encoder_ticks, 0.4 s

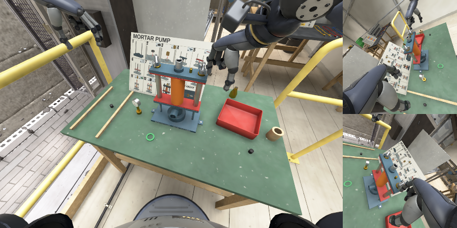R joints 128 51 -95 123 94 -74 53, 446 -133 1045, 0 0 -100, 93 37 0, 48, tips 15 3 124, 15 89 126, 6 44 74, -10 40 66, -21 39 60. L joints 112 50 -83 70 122 -90 -41, 563 278 1092, 0 0 -100, -34 94 0, 70, tips 15 -4 125, 24 -89 125, 7 -89 125, -10 -40 66, -21 -39 59. Torso joints 555. Base. Camera 128 -1 1262, 64 0 -77, 0 -100 0
3501,2634,964,3449,3114,1200,2654,48,15,3,124,15,89,126,6,44,74,-10,40,66,-21,39,60,3325,2621,1103,2845,3441,1019,1576,70,15,-4,125,24,-89,125,7,-89,125,-10,-40,66,-21,-39,59,555,0,0,2048

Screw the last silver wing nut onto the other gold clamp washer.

3462,2658,959,3356,3154,1247,2445,48,15,3,124,15,89,125,6,44,74,-10,40,66,-21,39,60,3323,2620,1103,2842,3441,1019,1574,70,15,-5,125,24,-90,125,7,-90,125,-10,-40,66,-22,-40,59,556,0,0,2048
